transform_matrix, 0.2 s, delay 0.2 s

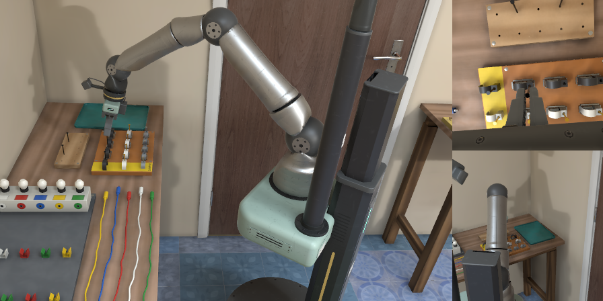R 658 140 102, 14 16 -98, 60 -80 -5, 5. Base. Camera -283 1067 866, 40 -75 -53, -85 -52 8
matrix: 0.791 0.596 0.135 0.658 0.577 -0.801 0.158 0.140 0.203 -0.047 -0.978 0.102; gripper: 0.005
base: 0.000 0.000 0.000

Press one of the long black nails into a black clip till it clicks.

matrix: 0.787 0.601 0.139 0.657 0.584 -0.798 0.150 0.140 0.201 -0.037 -0.979 0.082; gripper: 0.000
